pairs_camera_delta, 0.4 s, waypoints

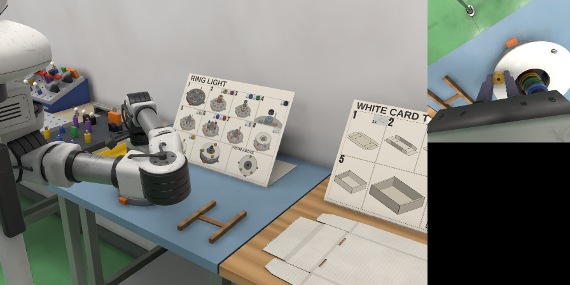R -189 108 1294, 3 92 38, -60 -29 75, 24. Base. Camera 668, -2 -92 -38

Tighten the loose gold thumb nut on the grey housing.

position x=-1 y=+0 z=+1 rotation rx=+1.5 ry=+46.1 rz=+19.4 grip=-24
